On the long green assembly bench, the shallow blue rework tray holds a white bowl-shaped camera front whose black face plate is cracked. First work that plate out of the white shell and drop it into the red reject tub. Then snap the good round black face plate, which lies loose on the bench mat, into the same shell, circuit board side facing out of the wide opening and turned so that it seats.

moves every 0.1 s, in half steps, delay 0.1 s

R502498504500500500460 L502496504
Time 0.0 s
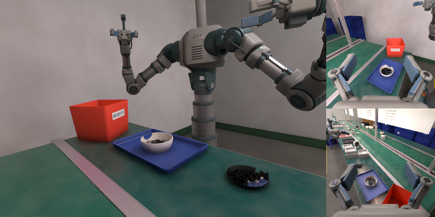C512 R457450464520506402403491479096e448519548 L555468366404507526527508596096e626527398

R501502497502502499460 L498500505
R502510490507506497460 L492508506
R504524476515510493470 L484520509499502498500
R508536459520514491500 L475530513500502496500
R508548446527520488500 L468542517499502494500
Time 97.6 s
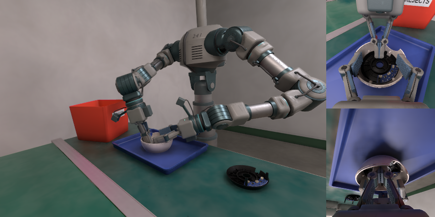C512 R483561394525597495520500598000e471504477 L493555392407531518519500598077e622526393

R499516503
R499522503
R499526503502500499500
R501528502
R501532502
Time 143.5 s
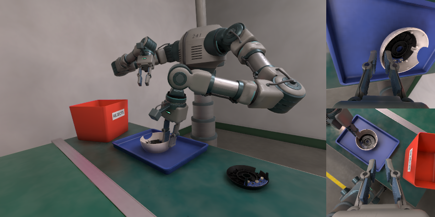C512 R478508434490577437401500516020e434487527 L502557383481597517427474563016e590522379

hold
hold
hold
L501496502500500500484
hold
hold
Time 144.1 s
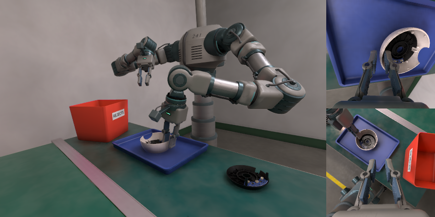C512 R478508434490577437401500516020e434487527 L502557383480597517427474563005e590523379

hold
hold
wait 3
L499494503
L499488503
L501480502
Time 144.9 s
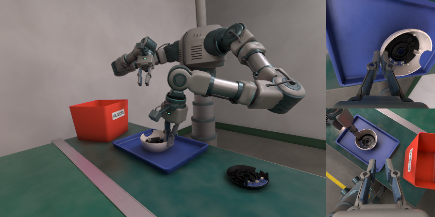C512 R478508434490577437401500516020e434487527 L502556383480597517427474563002e590522379

L501470502
L501470502
L501476502
L501484502
hold
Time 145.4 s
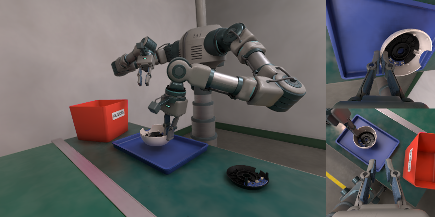C512 R478508434490577437401500516020e434487527 L502551383481597517427474563002e589521377

hold
L500496504
hold
L499496503
L496498502499504503500
L494498501497510508500
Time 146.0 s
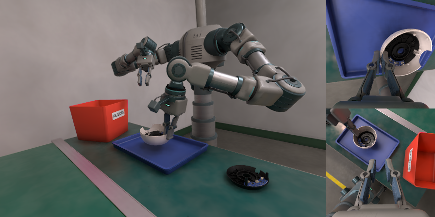C512 R478508434490577437401500516020e434487527 L501551383480597517427474563002e589521377

L490498498497514512500
L486500498497520517500
L481500498495526522500
L477500497492528526500
L475498498490528526500
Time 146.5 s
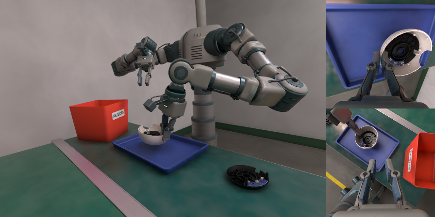C512 R478508434490577437401500516020e434487527 L497551382469594518444467576002e591521377

L475496498488530527500
L476496500488530527500
L474494501488528527500
L474492501486528528500
L475490503485528529500
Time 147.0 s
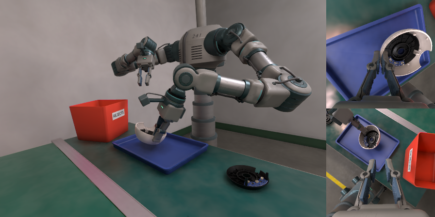C512 R479508434490577437401500516020e434487527 L490551381452586518476467591002e594521378

L476490504484526527500
L476488504482526528500
L476486504482526528500
L476486504480524529500
L476484506479524527500e502512510
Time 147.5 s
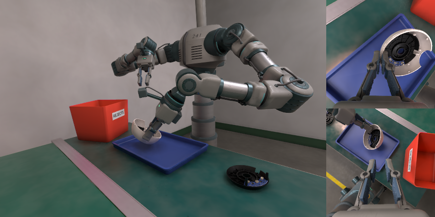C512 R478508434490577437401500516020e434487527 L483549381436574519507481598002e597523380

L479484507477522528500
L480482509477522528500
L480482509476520529500
L481482511475520527500
L483482512475518527500
